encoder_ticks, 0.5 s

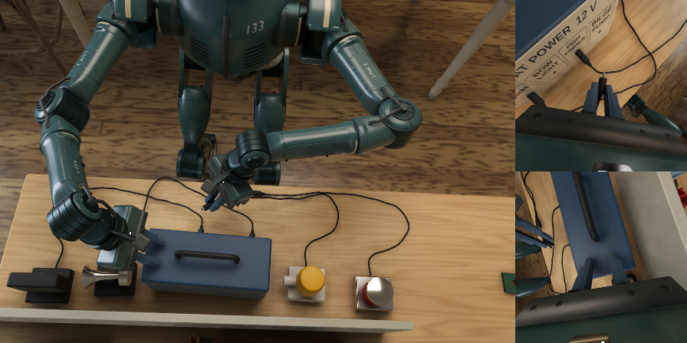R joints 85 21 -57 57 -89 95 -49, 601 -99 155, 4 47 -88, 100 -8 0, 29. L joints 97 30 -93 107 -94 64 24, 464 -2 88, 25 -38 -89, -83 -56 1, 12. Torso joints 248. Base. Camera 767 66 959, -41 3 -91, -6 100 6
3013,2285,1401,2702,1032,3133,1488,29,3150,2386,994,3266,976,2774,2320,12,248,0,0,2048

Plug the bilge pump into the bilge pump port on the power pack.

3000,2280,1394,2701,1028,3125,1487,30,3166,2248,969,3218,862,2827,2664,0,247,0,0,2048
